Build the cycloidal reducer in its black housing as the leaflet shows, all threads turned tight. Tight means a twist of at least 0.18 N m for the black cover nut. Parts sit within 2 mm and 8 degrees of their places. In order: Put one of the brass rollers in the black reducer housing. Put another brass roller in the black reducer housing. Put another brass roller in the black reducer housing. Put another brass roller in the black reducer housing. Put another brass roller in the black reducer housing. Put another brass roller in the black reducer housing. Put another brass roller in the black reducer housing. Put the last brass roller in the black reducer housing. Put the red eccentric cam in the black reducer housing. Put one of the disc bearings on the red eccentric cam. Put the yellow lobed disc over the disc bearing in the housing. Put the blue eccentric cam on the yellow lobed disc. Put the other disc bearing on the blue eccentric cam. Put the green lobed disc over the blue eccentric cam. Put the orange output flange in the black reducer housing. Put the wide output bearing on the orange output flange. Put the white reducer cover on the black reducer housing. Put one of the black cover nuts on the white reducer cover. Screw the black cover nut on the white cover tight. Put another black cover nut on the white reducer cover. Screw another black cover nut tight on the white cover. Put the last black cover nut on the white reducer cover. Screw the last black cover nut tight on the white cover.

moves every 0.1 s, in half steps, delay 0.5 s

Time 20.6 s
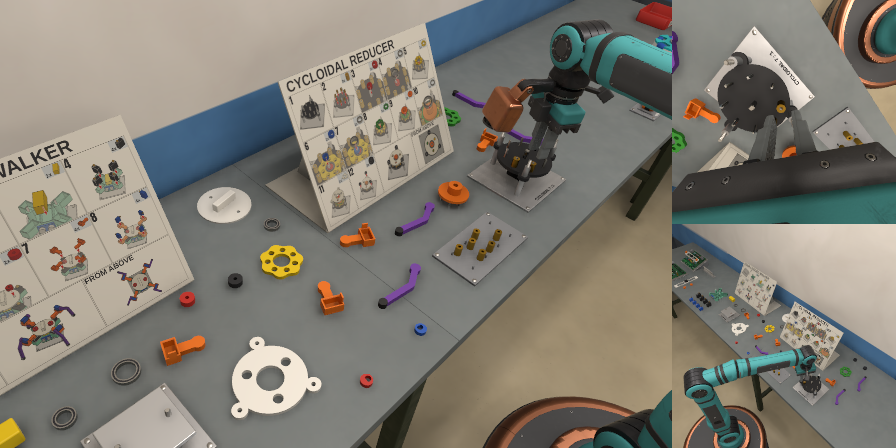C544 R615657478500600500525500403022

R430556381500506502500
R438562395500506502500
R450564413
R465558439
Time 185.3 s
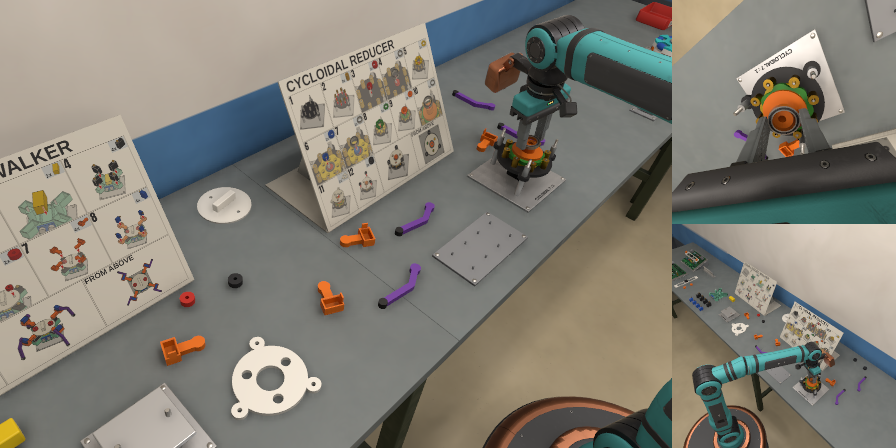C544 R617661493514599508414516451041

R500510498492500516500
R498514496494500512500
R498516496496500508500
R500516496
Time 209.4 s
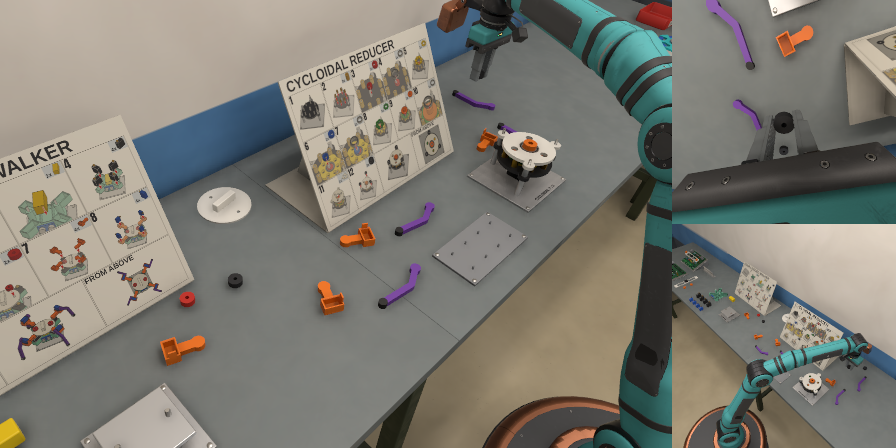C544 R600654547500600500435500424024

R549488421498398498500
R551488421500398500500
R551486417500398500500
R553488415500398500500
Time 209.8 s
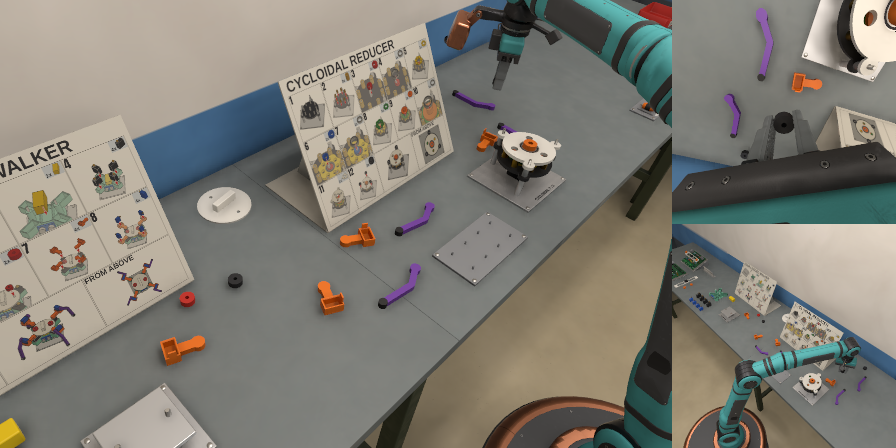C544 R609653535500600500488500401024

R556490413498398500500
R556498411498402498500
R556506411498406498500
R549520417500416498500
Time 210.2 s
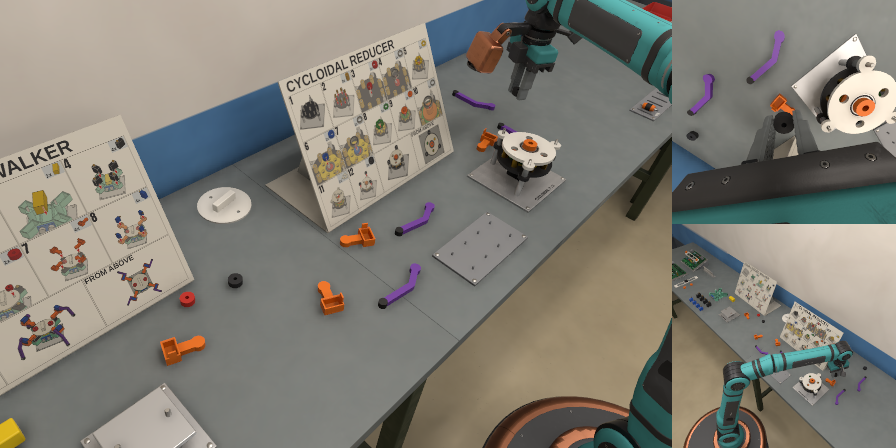C544 R618651521500600501551500414024

R543532431500428500500
R531542451500444500500
R519544470498458500500
R508532486
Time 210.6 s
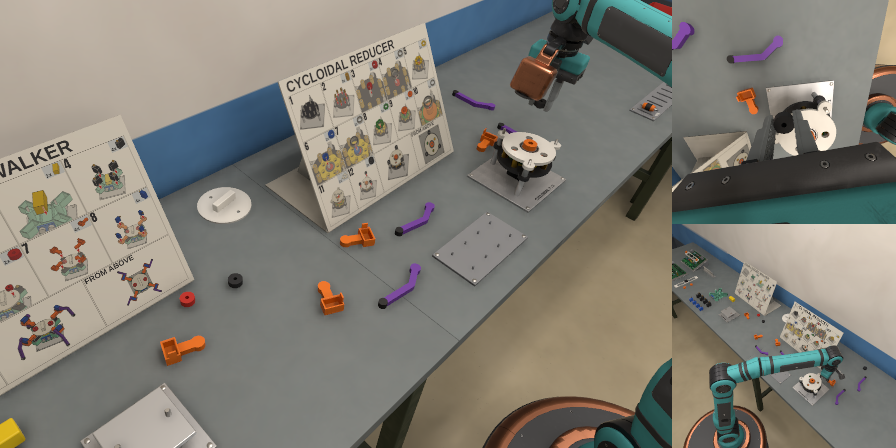C544 R626651509500600500586500449024

R504518494500488498500
R502504496
hold
R500496498500500500500
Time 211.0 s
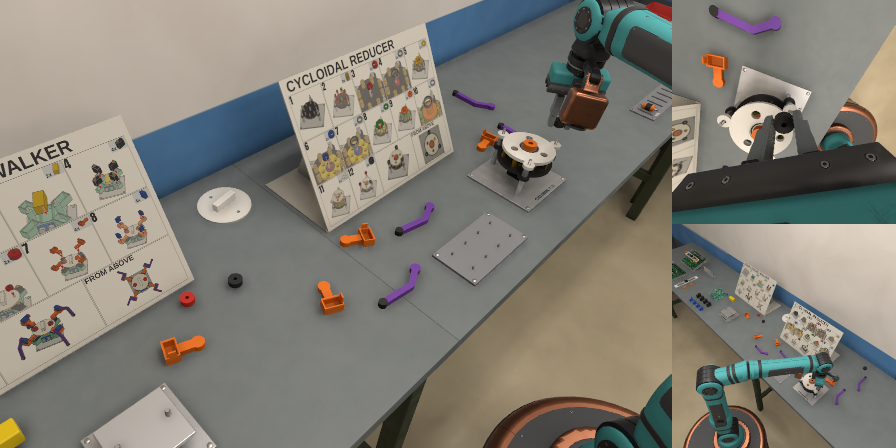C544 R633656498500600500599500486024

hold
R500500498
R500504496
R500506496
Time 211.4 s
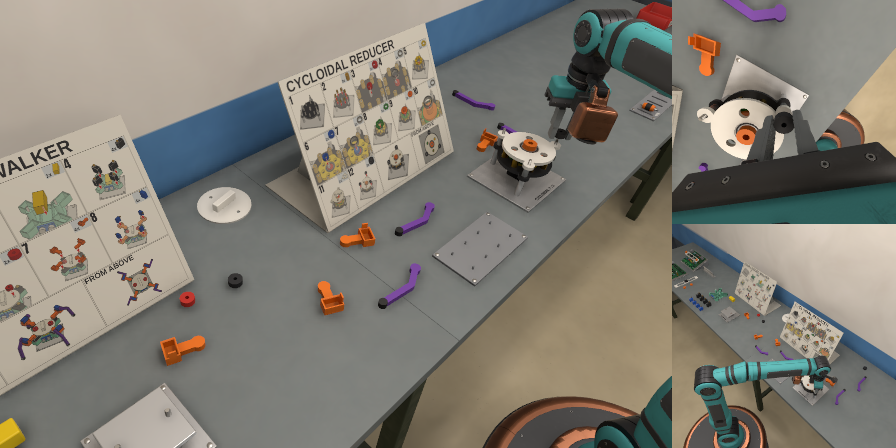C544 R633660497501600500600499494024

R500506496
R500508498
R500508498
R500510498
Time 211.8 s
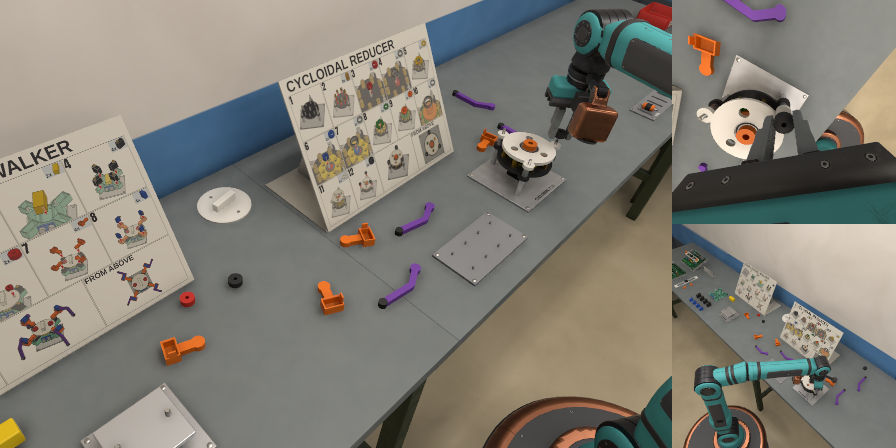C544 R633660497501600500600499494024

R500512498
hold
hold
hold
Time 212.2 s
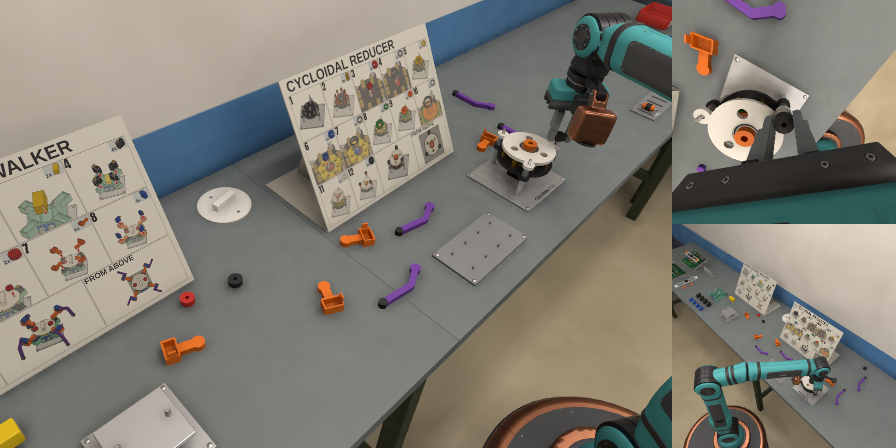C544 R633661497501600500600499494024

R500500498500546500500
R500500498500592500500
R502500498500628500500
R502500498502640500500
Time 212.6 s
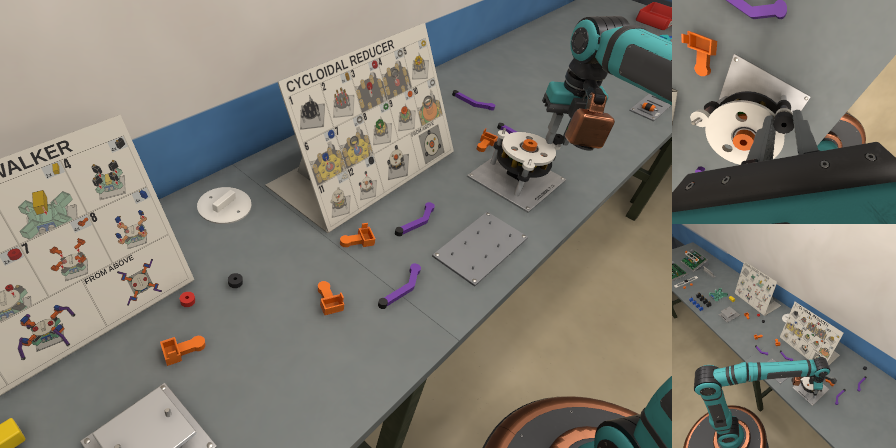C544 R633663497501600500600499494024

R502500498502644500500
R502500498502644500500
R502500498502646500500
R502498498502646500500
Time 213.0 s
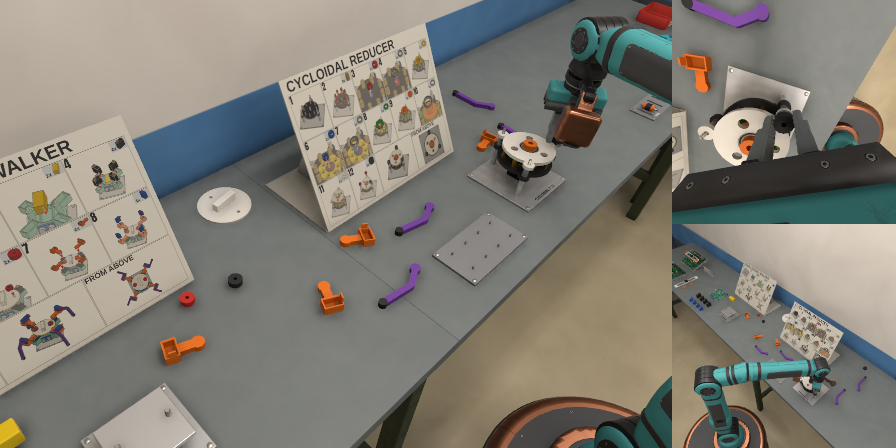C544 R633663497501600500590499457024

R502498498502646500500
R502498498502646498500
R502498498502646498500
R502498498502646498500
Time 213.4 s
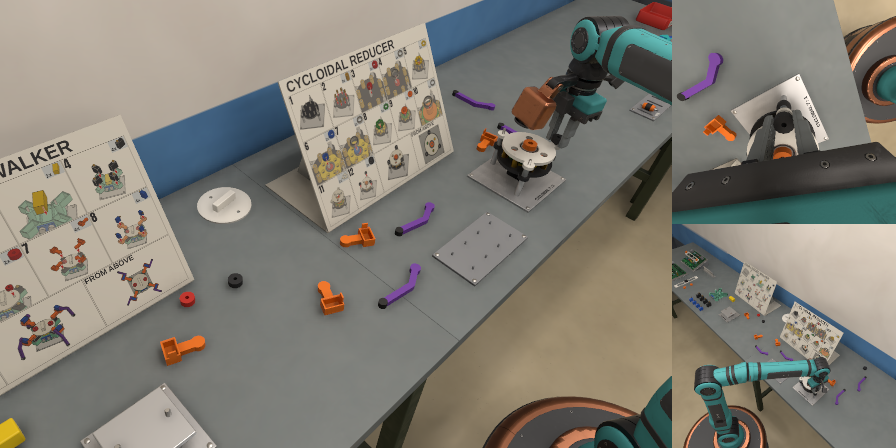C544 R633663497500600500521500402024

R502498498502646498500
R502498496502646498500
R502498496502646498500
R502498496502646498500
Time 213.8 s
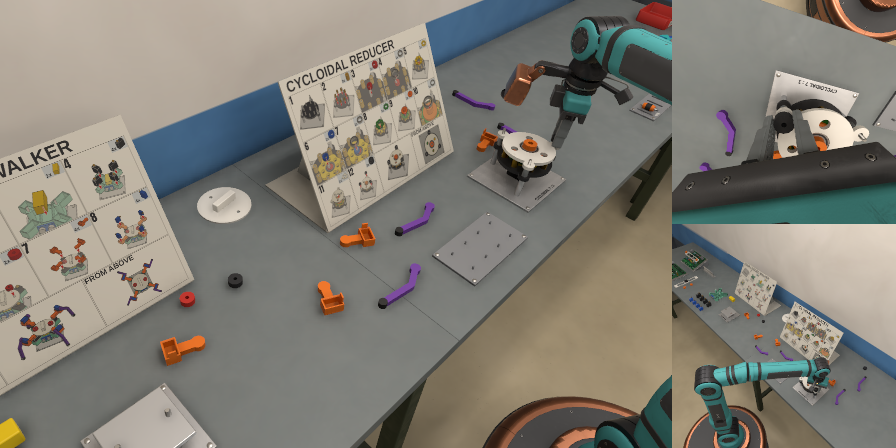C544 R633663497500600499442500418024

R502498496502646498500
R502498496502646498500
R502498496500646498500
R502498496500644498500
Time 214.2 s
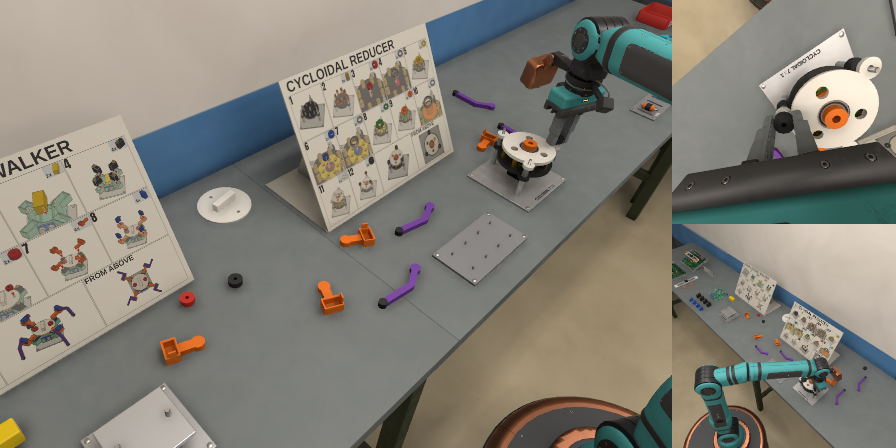C544 R633663497500600500403500477024

R502498496500644498500
R502498498500646498500
R502498498500646498500
R502498498500646498500
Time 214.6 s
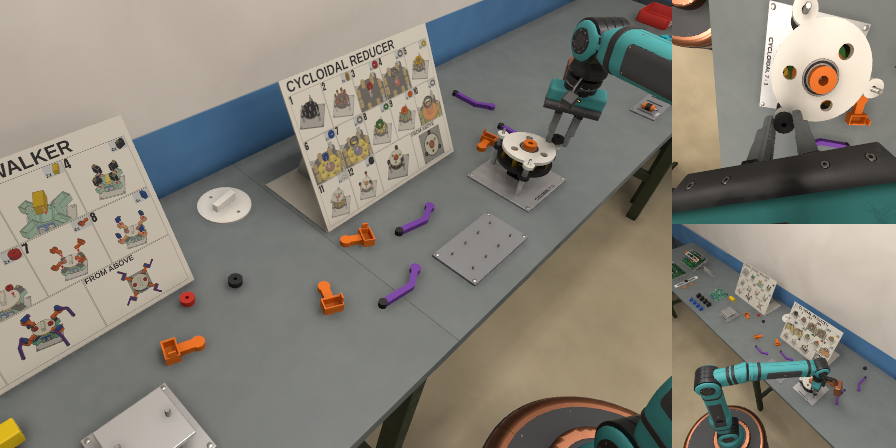C544 R633663497500600500423500564024

R502498496500646500500
R500498496500646500500
R500498496500646500500
R502498496500638500500
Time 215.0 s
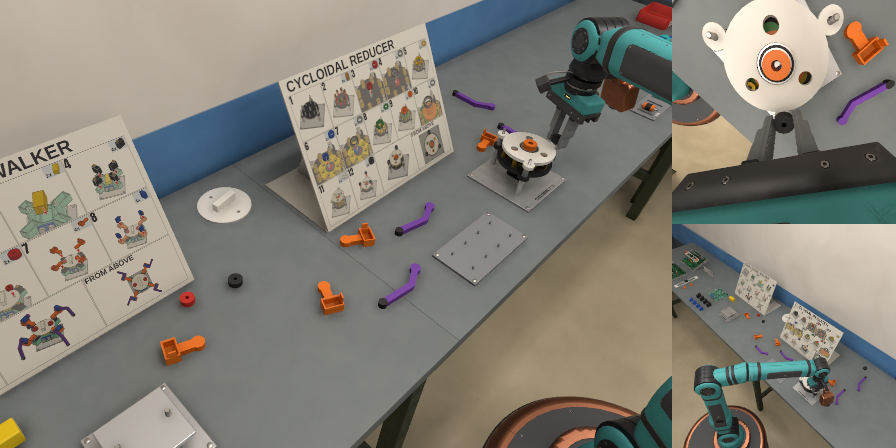C544 R633663497500600500494500600024

R502498498500600500500
R502498498500556498500
hold
hold
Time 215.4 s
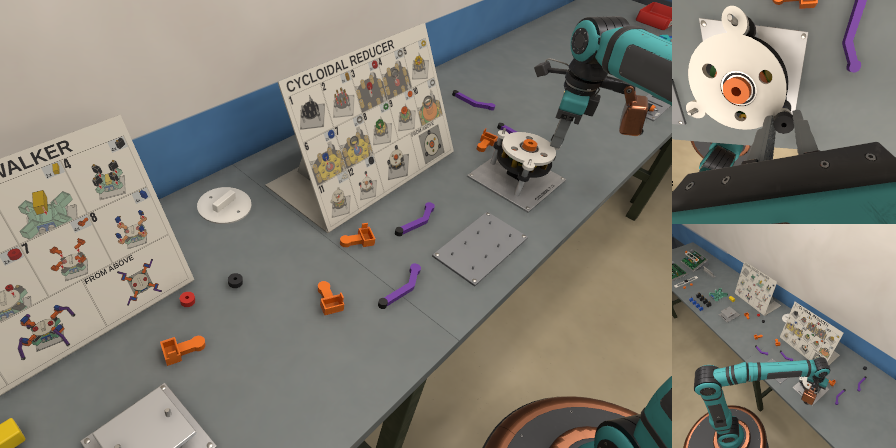C544 R633663497500600500569500572024

hold
hold
R502498498500456498510
R502498498500410500508
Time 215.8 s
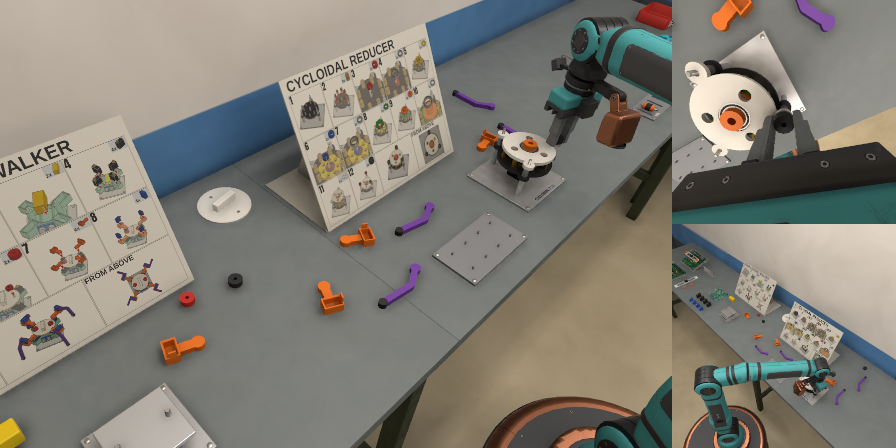C544 R633663497500600500589500545024

R500498498500374500500
R500498498500362500500
R500498496500360498500
R500498496500358498500
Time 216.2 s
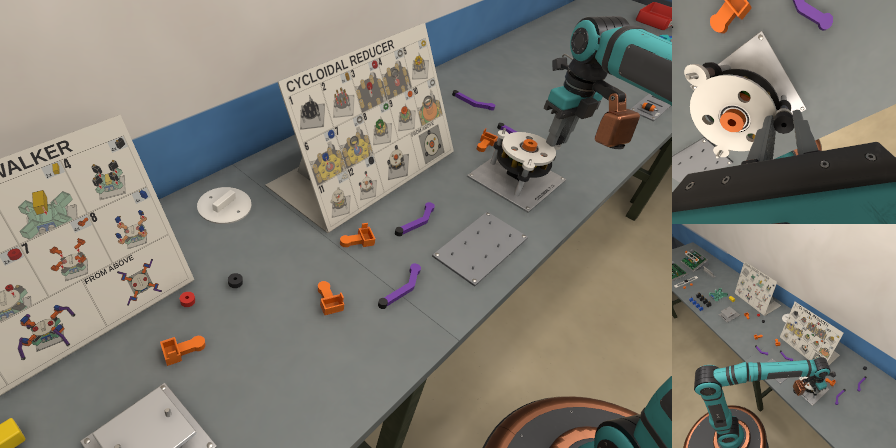C544 R633663497501600500584500554034

R500496498500358500500
R500496498500358500500
R500498498500358500500
R500498498500358500500
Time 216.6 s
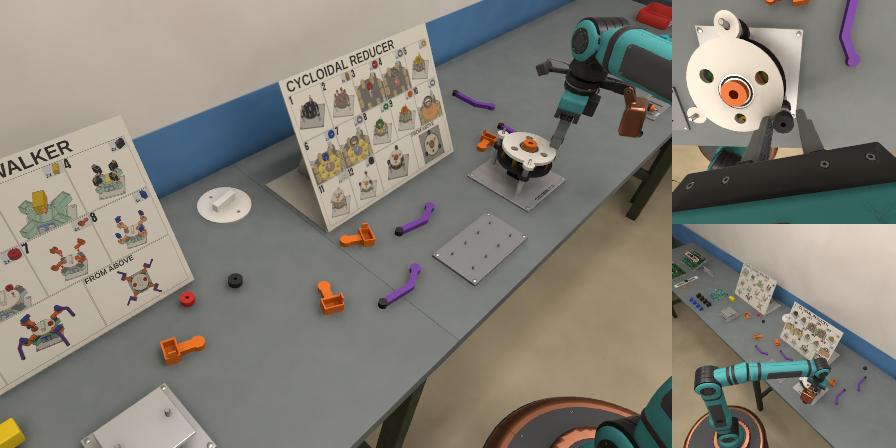C544 R633663497501600500532500595032

R500498498500358500500
R500498498500358500500
R500498498500358500500
R500498498500360500500
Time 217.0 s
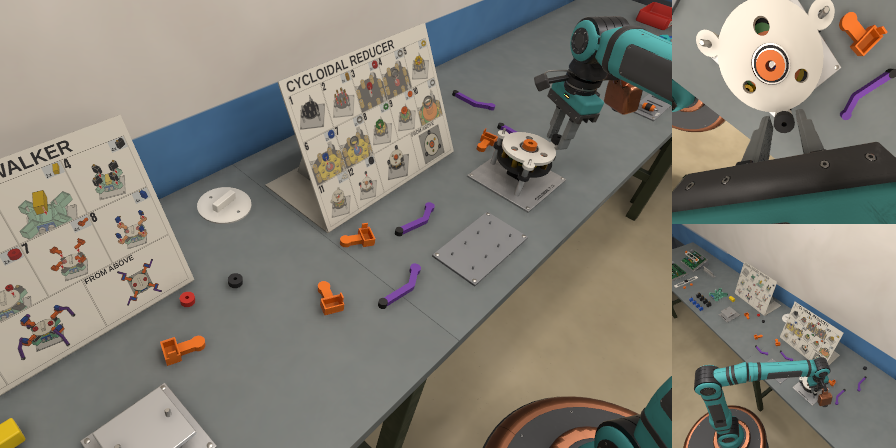C544 R633663497501600500445501584032

R500496498498360500500
R500496498498358500500
R500498498498358500500
R500498498500358500500
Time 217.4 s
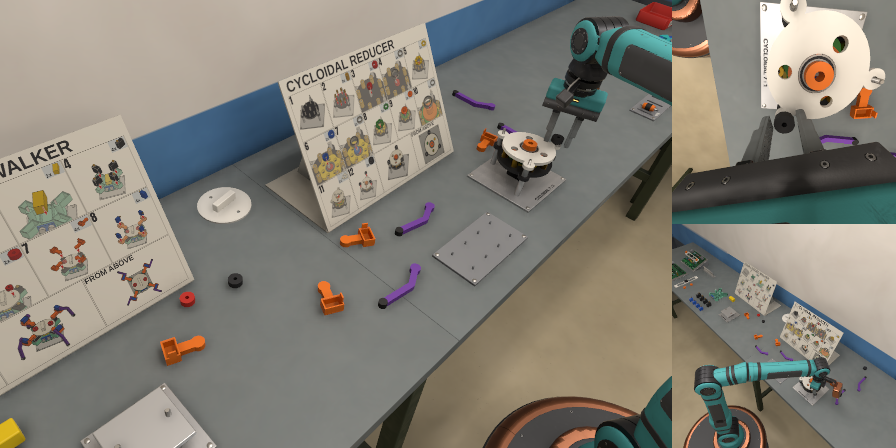C544 R633663497501600500402501518032

R500498498500358502500
R500498498498358502500
R500498498498358500500
R500498498498360500500
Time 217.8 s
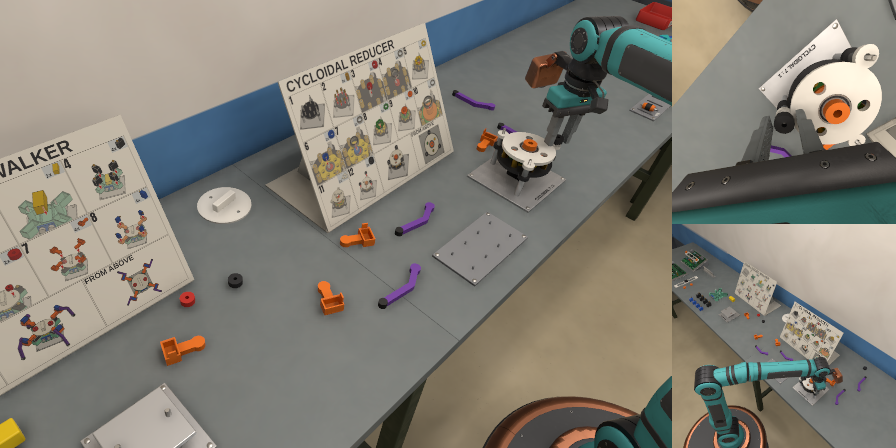C544 R633663497501600500413501451032

R500498498498360500500
R500498498498358500500
R500498498498358500500
R500498498500366500500
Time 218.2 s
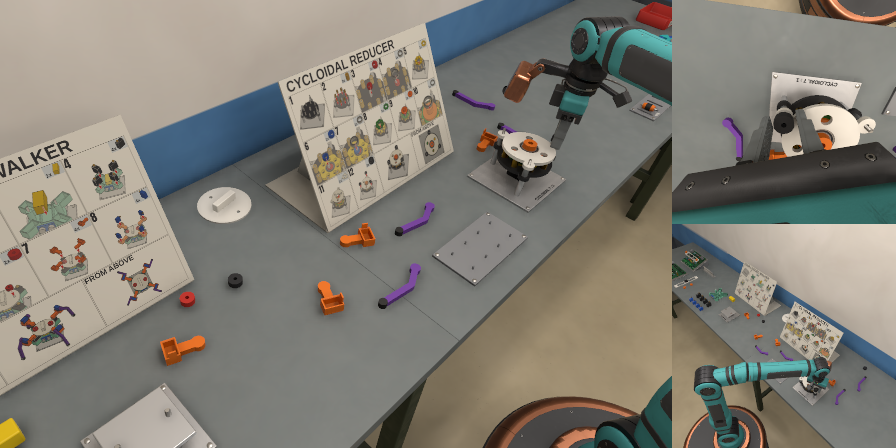C544 R633663497501600500476500403032

R500496498500404500500
R500496498500446500500
hold
R500498498
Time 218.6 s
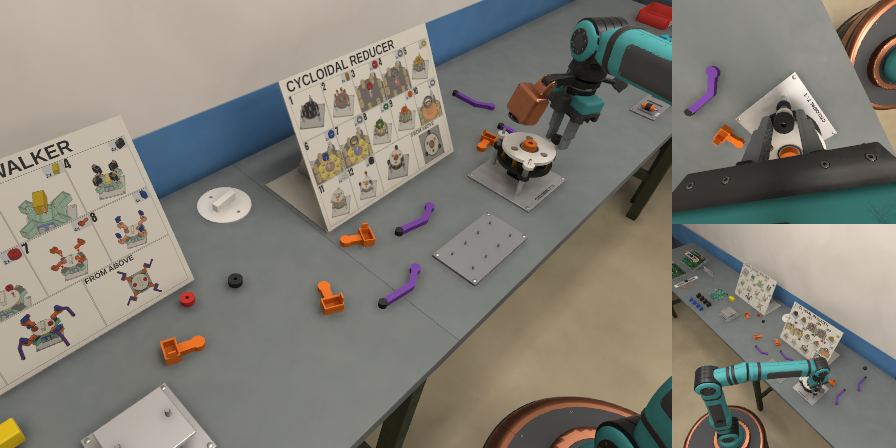C544 R633663497501600500561499421032

hold
hold
R500498498500546500468
R500498498500590500500
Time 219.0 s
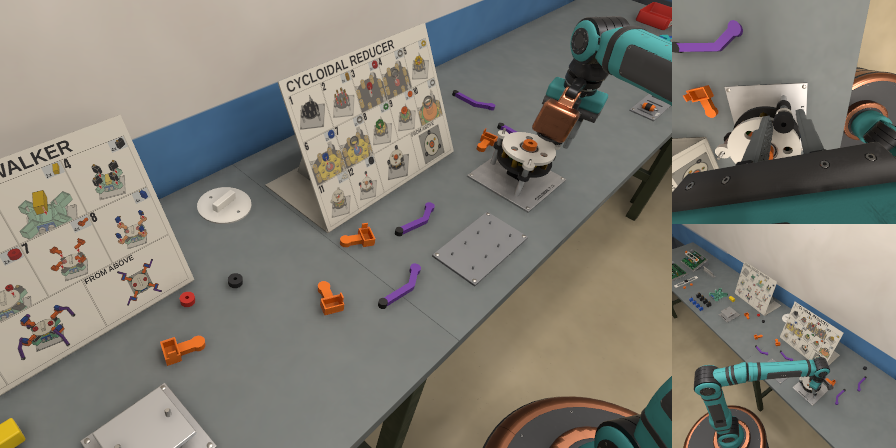C544 R633663497501600500583500445032

R500498498500626500500
R502498498502638500500
R502498498502640500500
R502498498502642500500
R502498498502642500500
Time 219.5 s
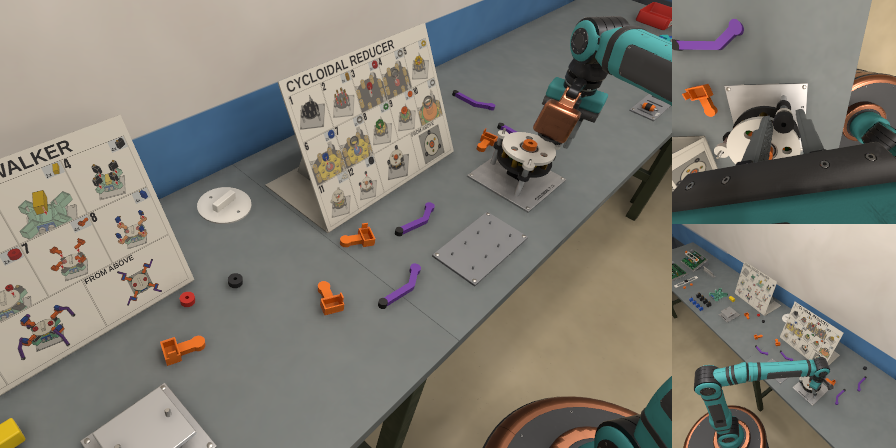C544 R633663497501600500571499430025

R502498498502642500500
R502498498502642498500
R502498496502642498500
R502498496502642498500
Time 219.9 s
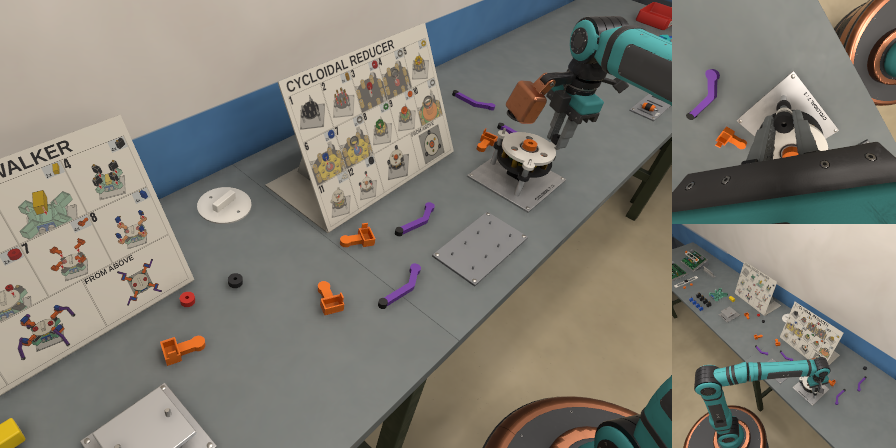C544 R633663497501600499511499401025

R502498496502642498500
R502498496502642498500
R502498496502642498500
R502498496502642498500
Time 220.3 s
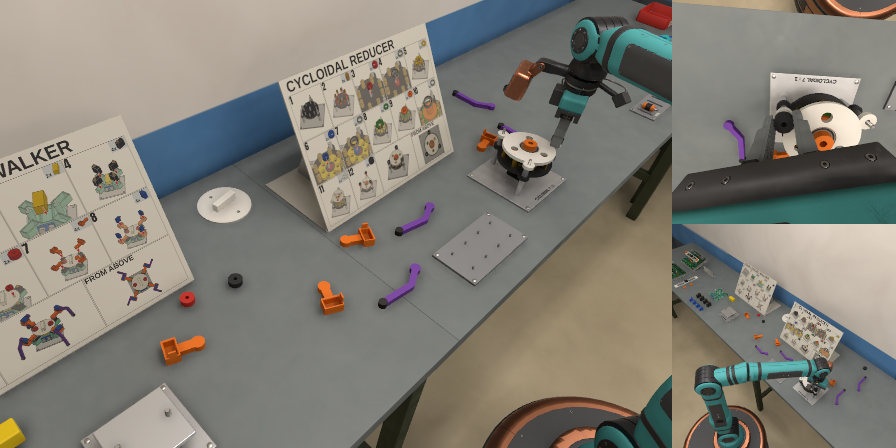C544 R633663497500600499428500430025

R502498496500642498500
R502498496500642498500
R502498496500640498500
R500498496500640498500
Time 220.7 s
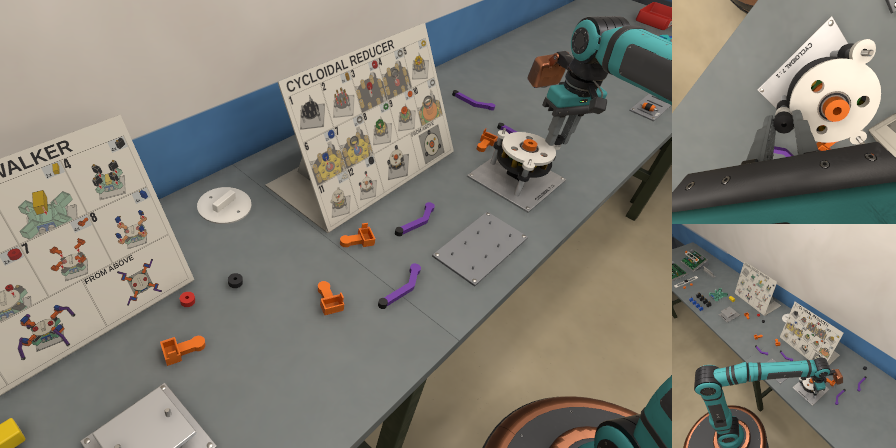C544 R633663497500600500400500493025

R500496496500642498500
R500496496500642498500
R500496496500642500500
R502496498500642500500
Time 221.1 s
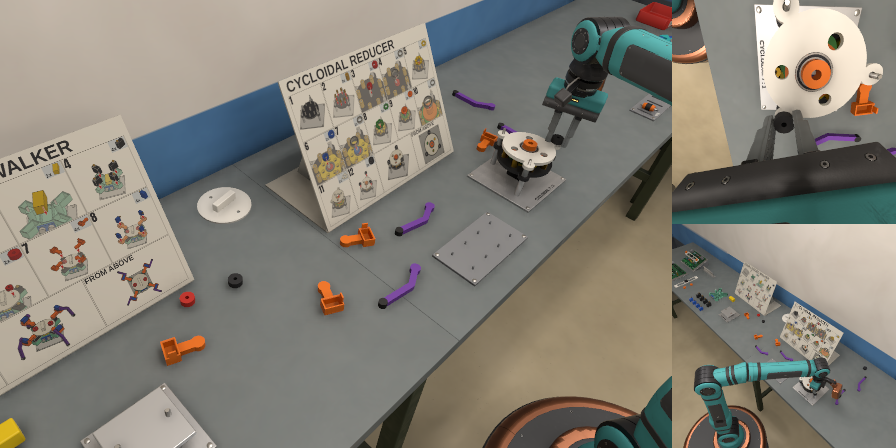C544 R633663497500600500426500567025

R502496498502642500500
R502496498502642500500
R500496498502634500500
R500496498500596500500
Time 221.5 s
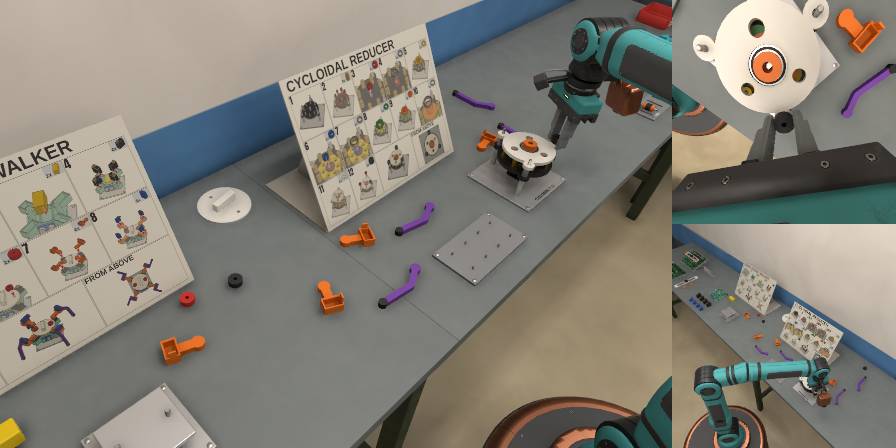C544 R633663497501600500497500600025

R500496498500554500500
hold
hold
hold
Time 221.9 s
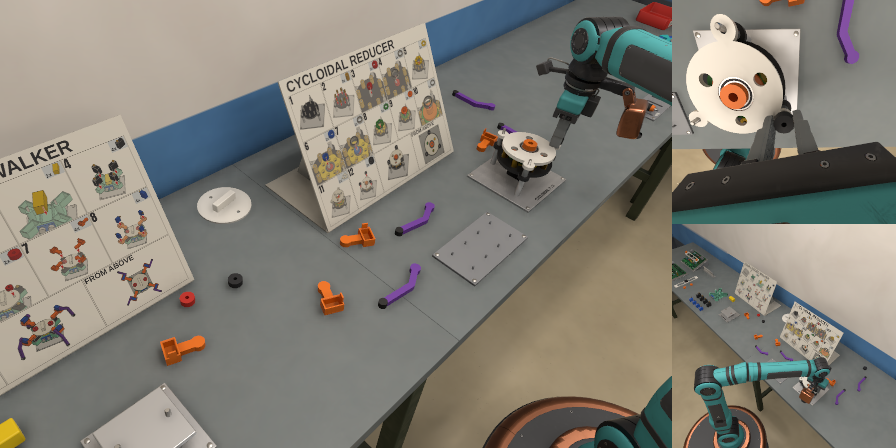C544 R633663497501600500576500564025

hold
R502496498500454500510
R502496498500410500508
R500498498500374500500
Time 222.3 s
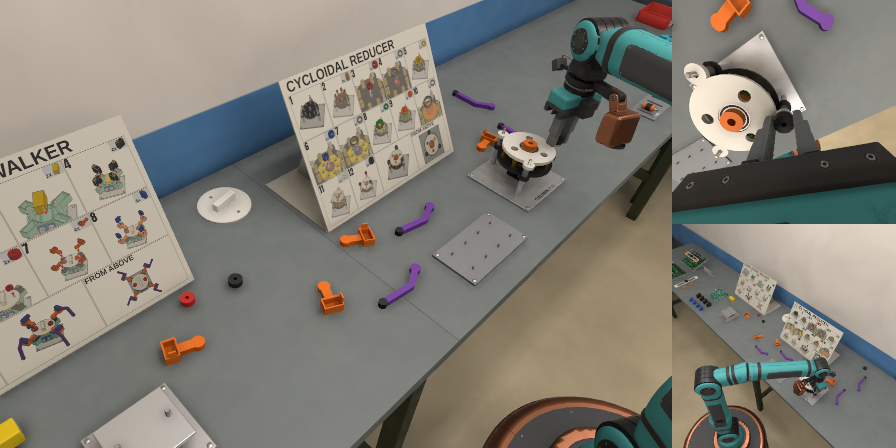C544 R633663497500600500589500545024

R500498498500362498500
R500498498500358498500
R500498496500356500500
R500498496500356500500
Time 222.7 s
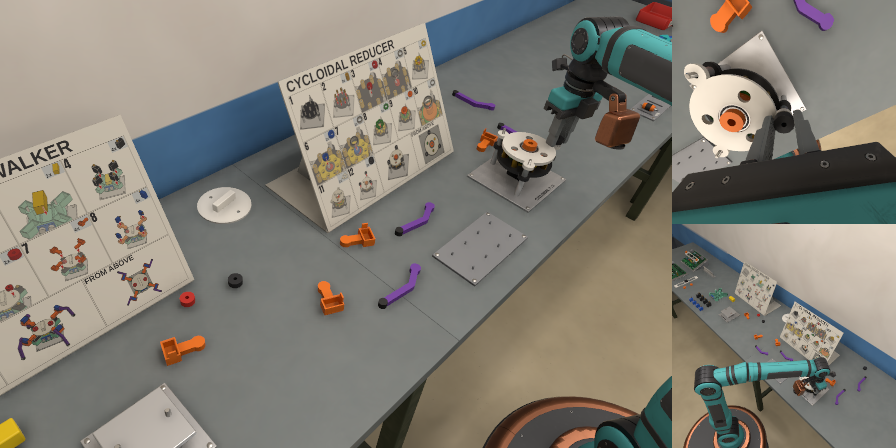C544 R633663497500600500579500561033

R500498498500358500500
R500498498500358500500
R500498498500358500500
R500498498500356500500
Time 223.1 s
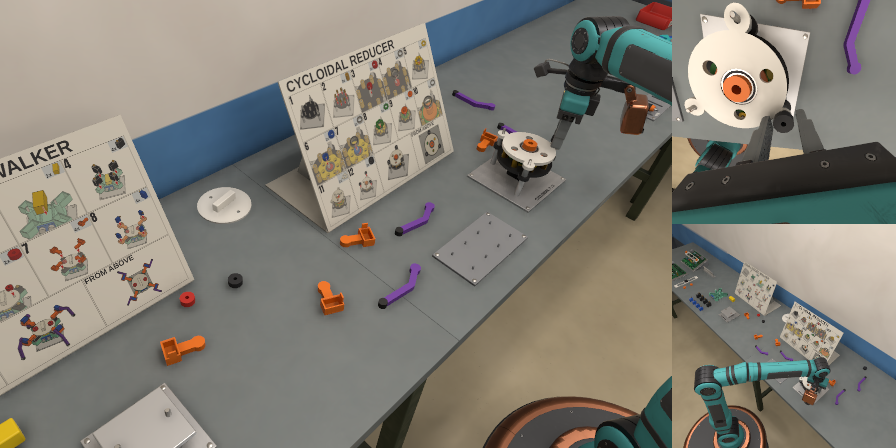C544 R633663497501600500522500598032

R500498498500356500500
R500498498500358500500
R500498498500358500500
R500496498500358500500
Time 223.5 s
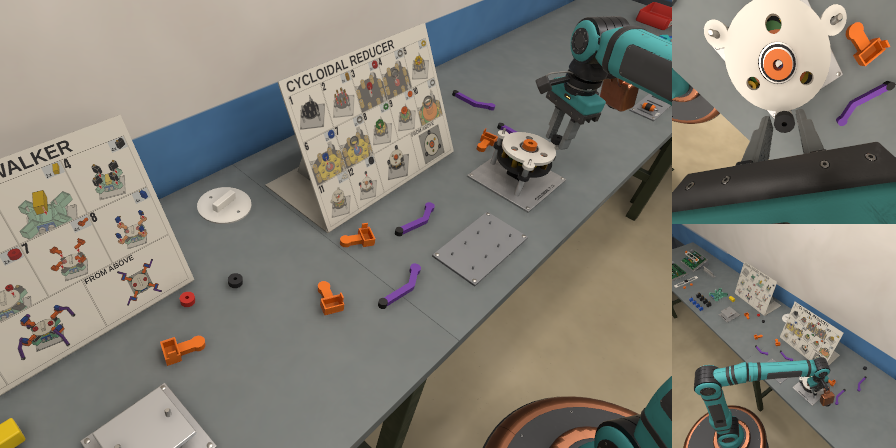C544 R633663497501600500444501583032

R500496498500358500500
R500496498498358500500
R500498498498356500500
R500498498498356500500
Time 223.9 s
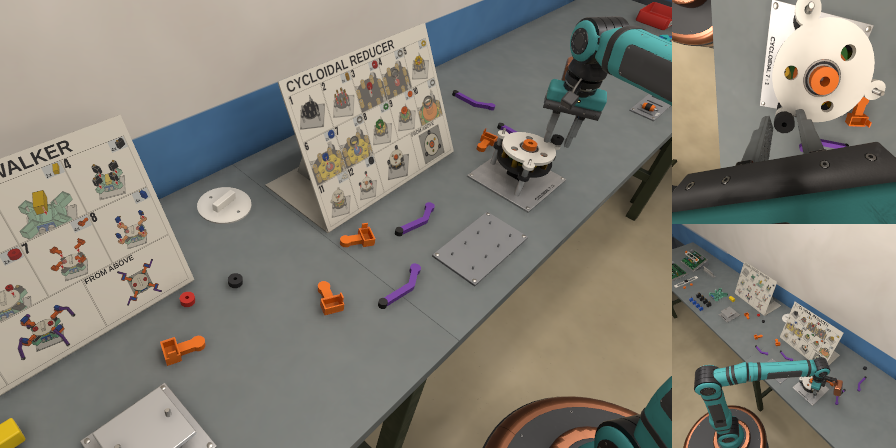C544 R633663497501600500400501507032

R500498498498356500500
R500498498498358500500
R500498498498358500500
R500498498498358500500
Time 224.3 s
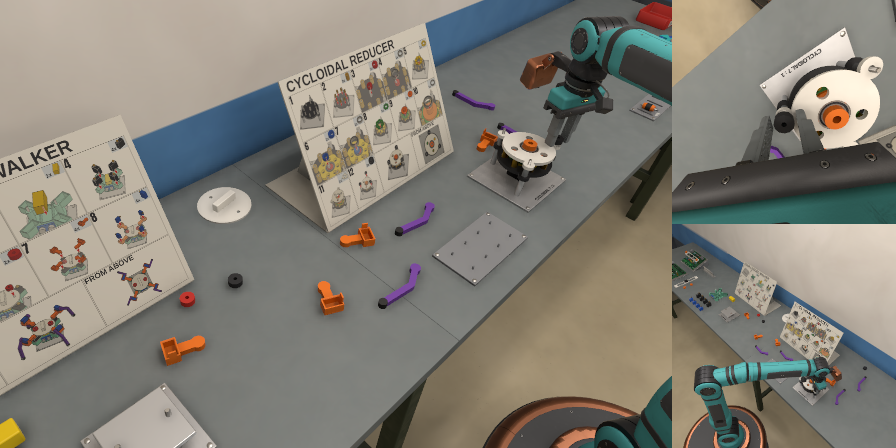C544 R633663497501600500420501440032

R500498498498358502500
R502498498498356500500
R502498498498364500500
R500498498500402500500
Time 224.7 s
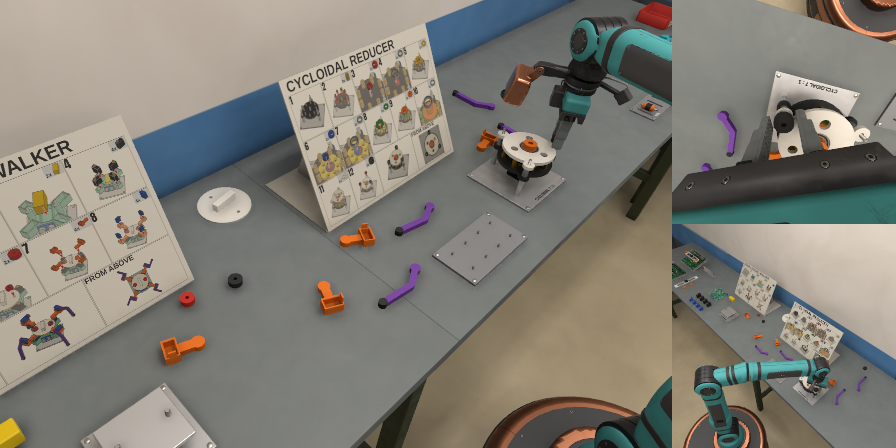C544 R633663497501600500499500400032

R500498498500446500500
hold
hold
hold
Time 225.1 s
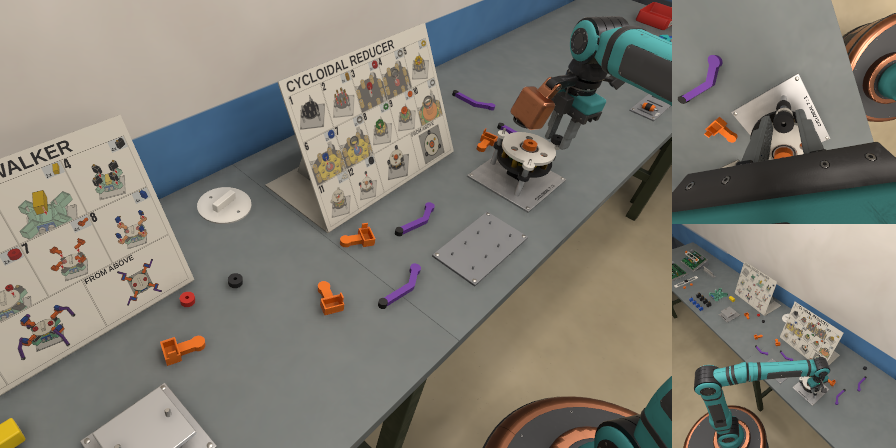C544 R633663497501600500571499430032

hold
R500496498500546500468
R500496498500590500500
R500498496500626500500
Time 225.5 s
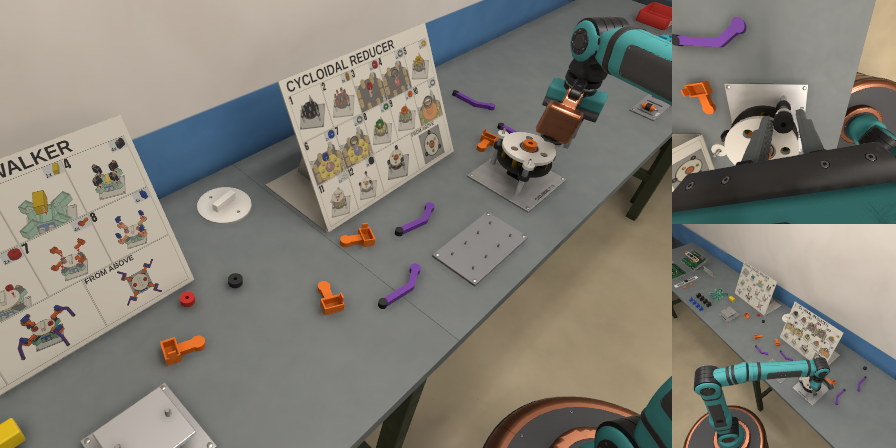C544 R633663497501600500586499449032

R500498496502638500500
R500498496502642500500
R500498496502644500500
R500496498502644500500
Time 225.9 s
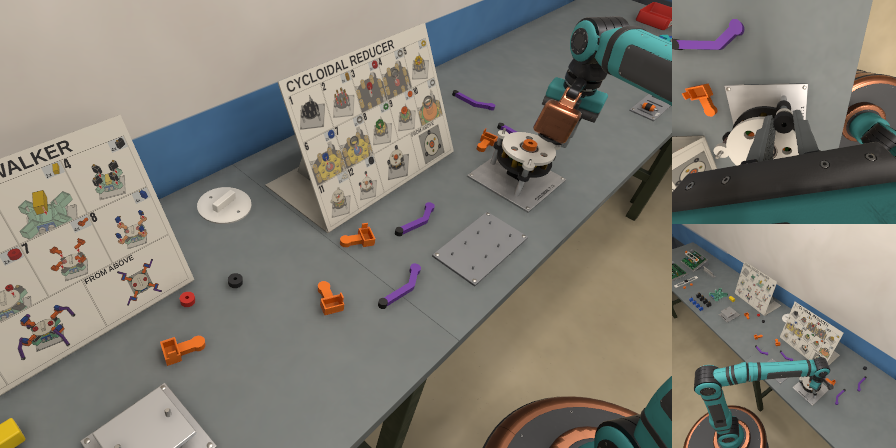C544 R633663497501600500568499427025

R500496498502644500500
R500496498502644500500
R500496498502642498500
R502496498502642498500
